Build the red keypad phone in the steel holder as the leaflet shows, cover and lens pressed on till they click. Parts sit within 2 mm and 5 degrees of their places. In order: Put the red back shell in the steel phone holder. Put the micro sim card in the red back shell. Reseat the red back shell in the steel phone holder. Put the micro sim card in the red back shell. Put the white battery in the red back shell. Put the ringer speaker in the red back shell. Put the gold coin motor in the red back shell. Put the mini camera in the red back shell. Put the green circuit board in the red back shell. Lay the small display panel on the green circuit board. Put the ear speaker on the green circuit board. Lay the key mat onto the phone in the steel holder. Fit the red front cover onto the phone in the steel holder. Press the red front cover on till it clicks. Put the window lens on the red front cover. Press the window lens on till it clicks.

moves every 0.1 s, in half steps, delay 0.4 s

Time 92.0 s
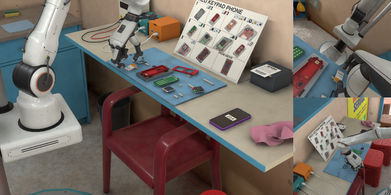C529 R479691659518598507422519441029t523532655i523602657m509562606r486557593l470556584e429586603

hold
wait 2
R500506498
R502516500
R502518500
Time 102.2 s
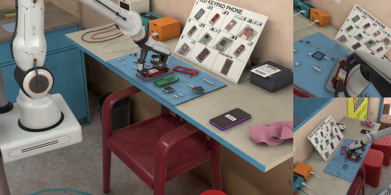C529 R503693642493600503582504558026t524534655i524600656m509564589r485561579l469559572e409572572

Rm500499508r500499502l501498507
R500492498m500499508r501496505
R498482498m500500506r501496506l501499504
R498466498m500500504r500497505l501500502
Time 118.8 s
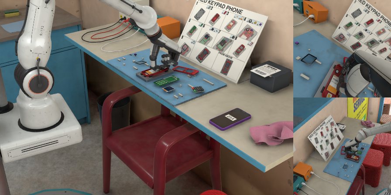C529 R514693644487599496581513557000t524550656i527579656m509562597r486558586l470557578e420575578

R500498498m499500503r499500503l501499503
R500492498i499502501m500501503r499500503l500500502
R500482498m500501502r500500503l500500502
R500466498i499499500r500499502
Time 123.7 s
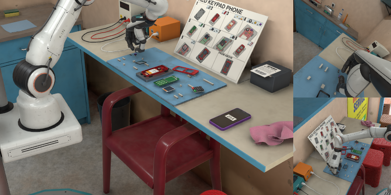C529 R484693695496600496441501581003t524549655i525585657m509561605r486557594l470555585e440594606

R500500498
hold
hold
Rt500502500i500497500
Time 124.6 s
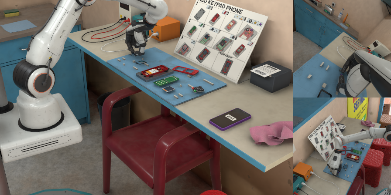C529 R484695695496600497441500581000t524551655i525582657m509561605r486557594l470555585e441594607

Rt501501498i501498498m500500498r500500498l501501498
Rm500500496r500500496l501501497
Rt500503499i500497499m500500495r500500496l501501496
Rm500500496r500501496l500500496
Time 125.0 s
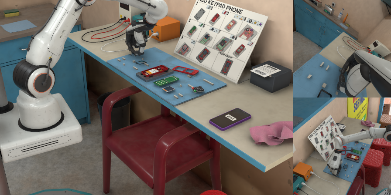C529 R484695695496600497442500581000t524553655i526579658m509561605r486557594l470555585e441594607

Rm500500496r500501497l500501497
Rr500501497
hold
hold
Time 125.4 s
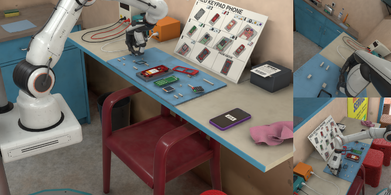C529 R484695695496600497442500581000t524553655i526578657m509562600r486557589l470556580e441594607

R499492496
R499484496
R500470498
R501460496
R515454475496502501500
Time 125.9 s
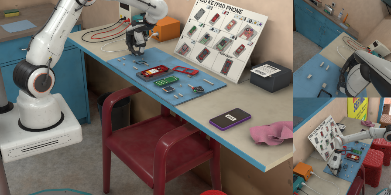C529 R484695695496600497441500581000t524553655i526578657m509562598r486558586l469557578e441594606

R535456448493502504500
R550472431491502506500
R552492425489500506500
R556500420489500504500
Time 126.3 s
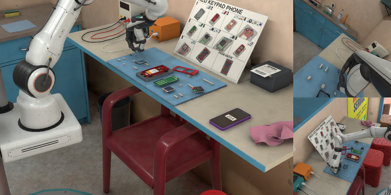C529 R484689694496600496442501581000t524553655i526578657m509562598r486558586l469557578e440592604

R557502417487502505500
R556500420487502507500
R556500420487502507500
R556502420487502505500
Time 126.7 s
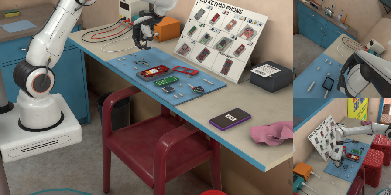C529 R495684679493599490442504582000t524553655i526578657m509562598r486558586l469557578e445593600

R554504420487500505500
R548516432489500504500
R538528446490502502500
R520534468
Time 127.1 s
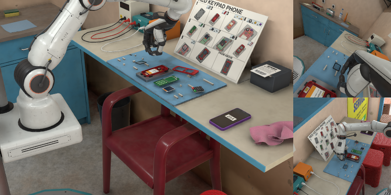C529 R507684662489598482444509582000t524553655i526578657m509562598r486558586l469557578e452597597

R506530487
R498516498
hold
hold
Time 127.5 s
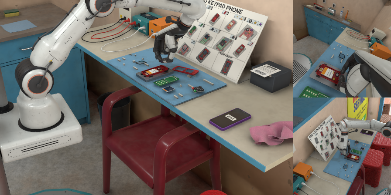C529 R517688648486596476445513582000t524553655i526578657m509562598r486558586l469557578e458602595

hold
R500504498500498500500
R500508498
R498506498
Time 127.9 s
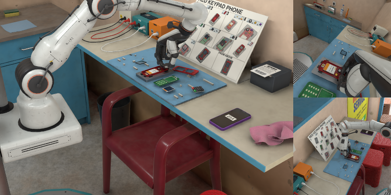C529 R517691648486596475444513582000t524553655i526578657m509562598r486558586l469557578e459602595

hold
hold
R500500498
Rt501503499
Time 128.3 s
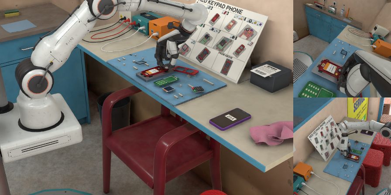C529 R517692648486596475444513582000t524553655i526578657m509562598r486558586l469557578e459603595

Rt500501500i500499500
Rt500499500i500501500
Rt500498500i500502500
Rt500497500i500503500
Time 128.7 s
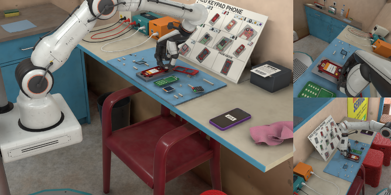C529 R517692648486596475444513582000t524553655i526578657m509562598r486558586l469557578e459603595

Rt500497500i499504500
Rt500496500i499505501
Ri499505501
Rt500497500
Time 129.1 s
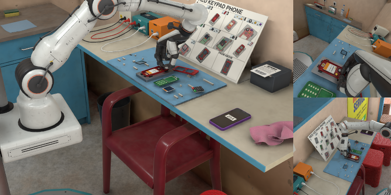C529 R517692648487596475444513582000t524551655i526578657m509562598r486558586l469557578e459603595

Rt500498500
R498498498t500499500
R498492498
R498482498t500501500
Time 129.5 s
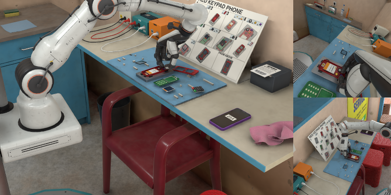C529 R517692648487596475444513582003t524548655i526582657m509562598r486558586l469557578e459603595

R498466498t500503500i500501500m500500502r500500502l500500501
R498456498i500500499m500500503r500500503l500500502
R500470498i500499499m500500503l501498504
R500488498m500500503r500500503l501498504
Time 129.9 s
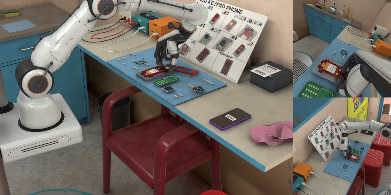C529 R517692648487596475444513582005t524546655i525585658m509562598r486558586l469557578e459602595

Rm500500503r500500503l501499503
Rm500500503r500500503l500500502
R499498496m499500503
R504498481502504498500m499501503r500499502
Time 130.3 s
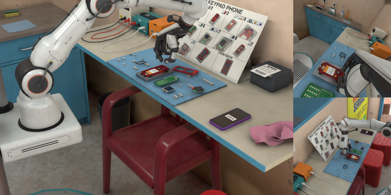C529 R517685648487596475444513582003t524549655i525585657m509561600r486558589l470556582e458601595

R512496459505510495500
R521494431509516492500m500501501
R527494407510520490500
R529492399512520487500
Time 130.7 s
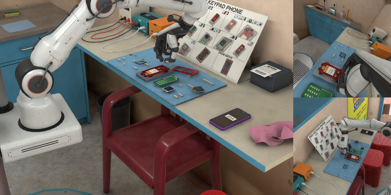C529 R517685647487596475444514582002t524549655i525585657m509561604r486558593l469555584e457600594

R529492399512522487500
R531492398512522489500
R531494398512522489500
R528494405510520490500
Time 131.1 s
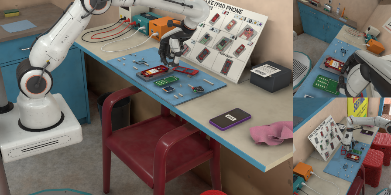C529 R523684632490598483456511589002t524549655i525585657m509562605r486557594l469555584e453592582

R524496414509518492500
R518496435507514495500i501499500
R510498459503508495500
R504498481502504498500
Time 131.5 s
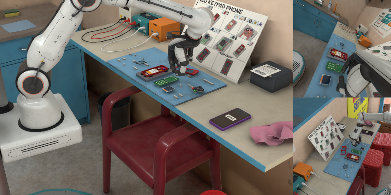C529 R530683610496600494472505596002t524549655i525585657m509562605r486557594l469555584e449587571

Ri499500500
R498498500
hold
R496498503499498496500t500497500i499502500
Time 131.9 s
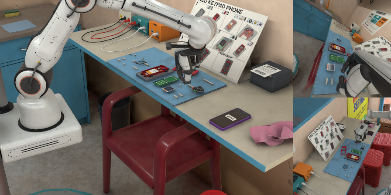C529 R534683598500600500481500598002t524549655i526584657m509562605r486557594l469555584e448587566

R488498511501494485500t500492499i499508499
R478498523505490475500t500489499i499511499
R471494530506486468500t500491500
R468492535506482468500
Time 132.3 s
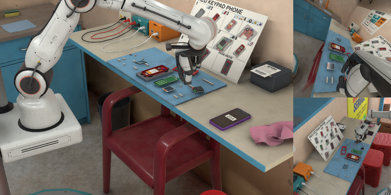C529 R534683598500600500481500598002t524549655i525584657m509562605r486557594l469555584e447586566

R466490545505478473500
R464494556503474483500
R466498558496474503500
R474502554490476520500
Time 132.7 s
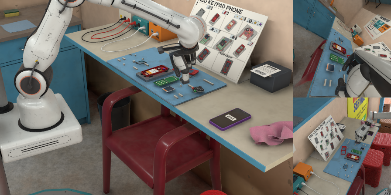C529 R531682604519598504472501596019t524538655i524595656m509562606r486557594l469555584e435580567

R483506546487480529500
R487510539486484531500
R490518531486486533500
R491528526488490531500
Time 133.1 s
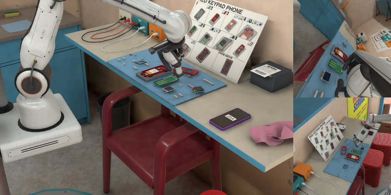C529 R524682616524597508455504589021t524537655i524596656m509562606r486557594l469555584e434579571

R495536515492494520500
R497534507
R498520498
hold
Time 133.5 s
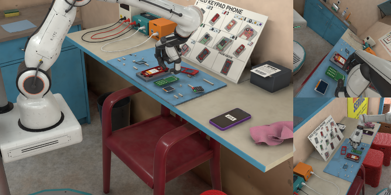C529 R520685624502600499444502583021t524537655i524596656m509562606r486557594l469555584e449588578

hold
hold
R500508498
R500516498
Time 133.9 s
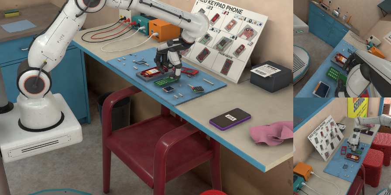C529 R519691625495600496442501582021t524537655i524596656m509562606r486557594l469555584e452591579

R498518498
R498514498
R498510498
R498508498
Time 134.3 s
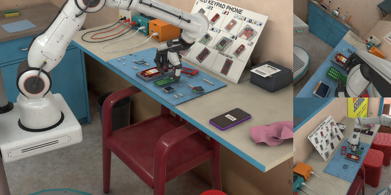C529 R519692625496600496442501582021t524537655i524596656m509562606r486557594l469555584e452591579

hold
hold
Rt501507500i500498501
Rt500509500i500496501
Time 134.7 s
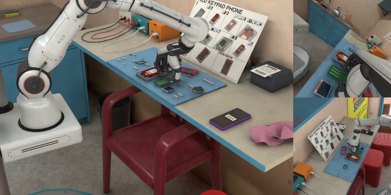C529 R519695625496600496442501582021t524537655i524596656m509562606r486557594l469555584e453592580

Rt500507500i500495501
Rt500499499i500499499
Rt500501498i500497498m500500499r500500499l501500499
Rt501503497i501495497m500499495r500500496l501501496
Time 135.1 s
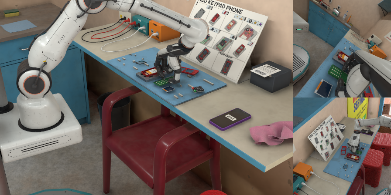C529 R519696625496600496442501582016t524541655i524594657m509562605r486557594l469555584e453592580

Rt501505498
Ri501495498m500500495r500500496l501501496
Rm500500495r500500496l501501496
Rr500500496
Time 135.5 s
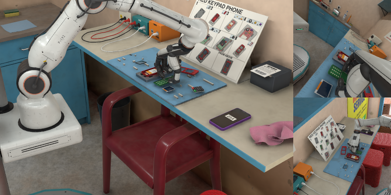C529 R519696625496600496442501582016t524540655i524594656m509562604r486557592l470555583e453592580

Rm500500496r500501496l500501497
Rt500505498m500500496r499501496l500501497
R498494498m500500496r499501496l500501497
R498486498m500501496r499501496l500501497
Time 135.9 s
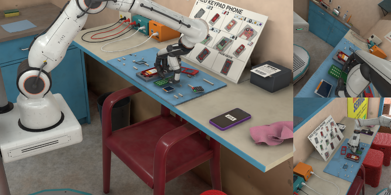C529 R519696625496600496442501582016t525540655i524594656m509561597r486557587l470557578e453592580

R500472500
R498460502m500502498r500502498l500501498
R485454519
R473452540
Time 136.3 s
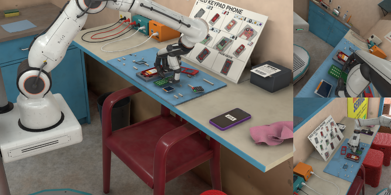C529 R519695625496600496442501582016t525540655i524594656m509562592r486558582l469558574e453592579

R461470561m500501499r499502499
R455490570
R457512563502498502500
R467524551
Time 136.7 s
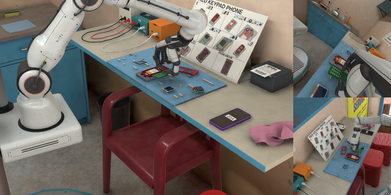C529 R516685629496600496442501582017t525540655i524594656m509564590r486560580l469559572e448589580

R481530528
R493526505
R499516496
hold
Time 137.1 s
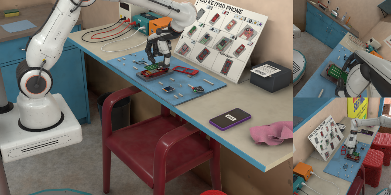C529 R508687643495600496441501581018t525540655i524594656m509564589r485561579l469559572e445587585

hold
hold
R500502498
R500506498500502500500
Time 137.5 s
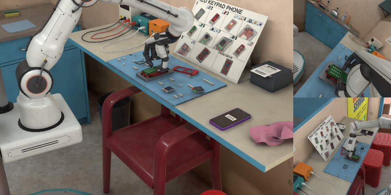C529 R507691644495600497441500581018t525540655i524594656m509564589r485561579l469559572e446588585

hold
R498500498
hold
hold
Rt500504499i501496499
